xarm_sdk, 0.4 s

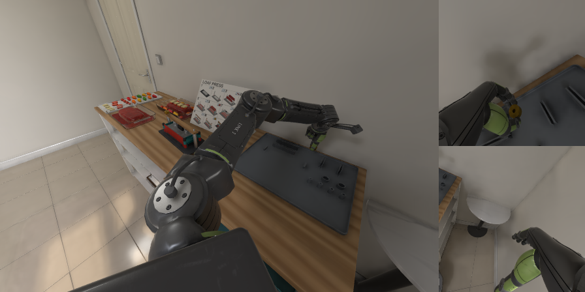R 281 -286 365, 0 0 -100, 100 0 0, 96, tips 15 -12 123, 21 106 124, 4 106 125, -12 107 122, -28 104 102. L 655 458 74, 0 2 -100, -82 -57 -1, 23, tips 15 -27 124, 24 -66 125, 7 -65 125, -9 -41 57, -21 -41 52. Base. Head 71 37. Camera 52 82 498, 26 75 -61, 94 -33 0
right.set_servo_cartesian([281.5, -286.4, 364.8, -179.8, 0.0, 90.0])
right.set_gripper_position(850)
right.move_thumb(15.0, -12.1, 123.0)
right.move_index(21.1, 105.7, 124.2)
right.move_middle(4.0, 106.4, 125.3)
right.move_ring(-12.5, 106.8, 121.6)
right.move_little(-28.1, 104.4, 102.2)
left.set_servo_cartesian([655.5, 458.3, 73.8, -179.2, 0.8, -55.3])
left.set_gripper_position(203)
left.move_thumb(14.9, -27.4, 124.4)
left.move_index(23.7, -65.8, 125.4)
left.move_middle(6.6, -64.7, 124.8)
left.move_ring(-9.5, -40.7, 57.2)
left.move_little(-21.4, -40.5, 51.9)
base.move(0.0, 0.0, 0.0)
head.move(70.9, 37.2)

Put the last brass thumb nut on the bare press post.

right.set_servo_cartesian([280.6, -286.0, 365.1, -179.9, 0.0, 90.0])
right.move_thumb(14.9, -12.0, 123.1)
right.move_index(21.1, 105.6, 124.3)
right.move_middle(3.9, 106.3, 125.3)
right.move_ring(-12.6, 106.7, 121.6)
right.move_little(-28.2, 104.3, 102.2)
left.set_servo_cartesian([563.8, 494.7, 132.7, -179.6, 0.4, -38.6])
left.set_gripper_position(74)
left.move_thumb(16.0, -37.8, 122.2)
left.move_index(22.7, -59.4, 123.6)
left.move_middle(6.3, -61.1, 123.8)
left.move_ring(-10.5, -41.9, 55.8)
left.move_little(-21.3, -41.3, 50.9)
base.move(-0.1, 0.1, 0.0)
